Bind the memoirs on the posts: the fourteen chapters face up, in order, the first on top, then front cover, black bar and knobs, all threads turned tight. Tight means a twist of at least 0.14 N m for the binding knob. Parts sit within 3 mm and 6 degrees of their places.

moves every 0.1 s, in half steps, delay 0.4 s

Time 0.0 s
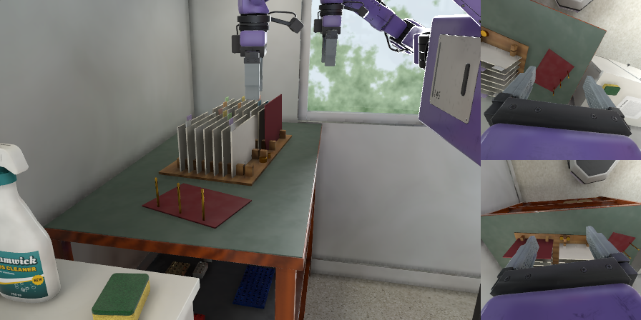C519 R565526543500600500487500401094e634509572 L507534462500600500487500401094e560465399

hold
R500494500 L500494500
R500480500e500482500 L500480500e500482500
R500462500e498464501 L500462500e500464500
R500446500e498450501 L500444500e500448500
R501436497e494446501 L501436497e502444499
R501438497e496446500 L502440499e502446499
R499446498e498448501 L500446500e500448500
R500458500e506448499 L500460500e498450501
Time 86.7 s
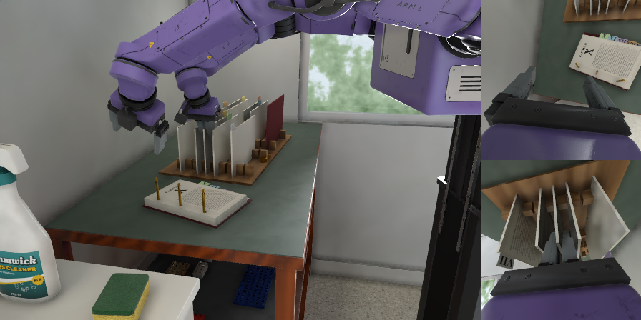C519 R476576529516588544406500535008e530494549 L443556456480576562586544475094e527482393

R499458498e504480509
R498416496
R499382494
R498358492
R499354489502500499500
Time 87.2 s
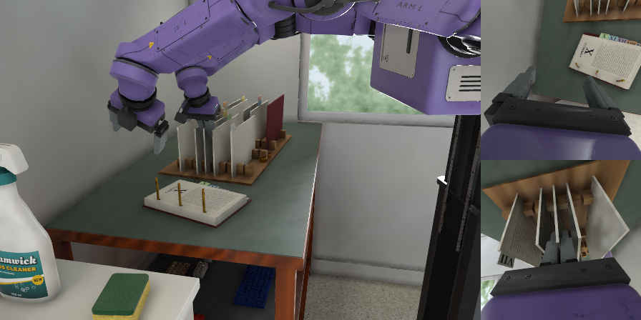C519 R476575529516589544406500535008e531494550 L443556456480576562586544475094e527482393

R499354489
R498362487501498502500
R501386484503490510500
R504416478504482521500
R508456467505472533500
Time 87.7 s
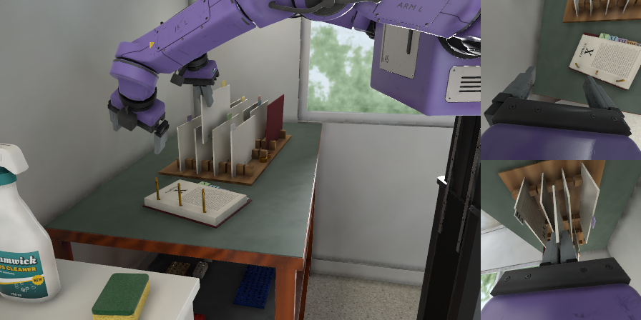C519 R476549528516589544406499535008e533480551 L443556456480576562586544475094e527482393

R509484460506466544500
R510502453507462550500
R511508450508460552500e518504540
R513510446505458551500
R513512445505458551500
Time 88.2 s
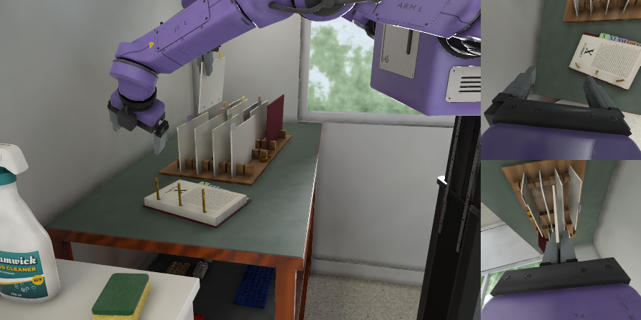C519 R476529523498589546404485523008e538467552 L443556456480576562586544475094e527482393

R514516444503458550500
R515524441500458549500
R516536438494456546500
R516548434488454544500
R516562434482454540500
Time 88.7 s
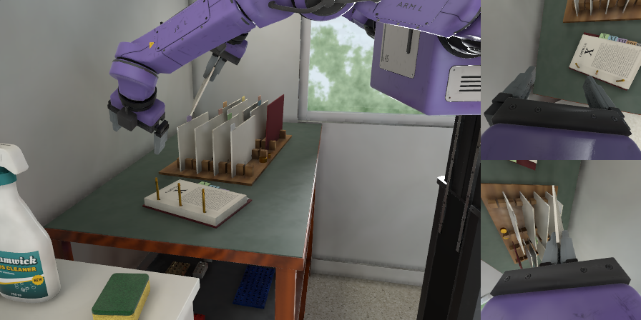C519 R479531512450576542415448492008e542467561 L443556456480576562586544475094e527482393

R517572431477452538500e487568518
R521584429473450536500
R522590427470448535500
R524594428470448533500
R525594429469450531500
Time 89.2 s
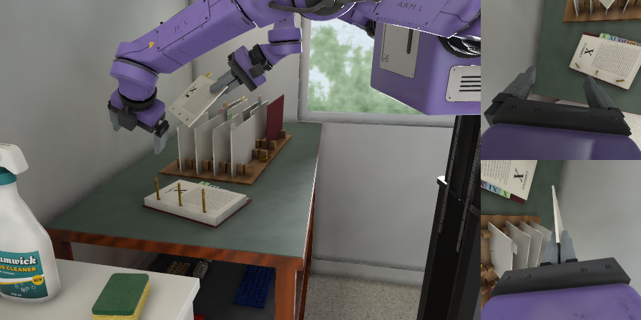C519 R482540497417554514444422473008e542472564 L443556456480576562586544475094e527482393

R524588437472454529500
R522578445475458526500
R516558461483468520500
R512540474488480513500
R505520488495490507500
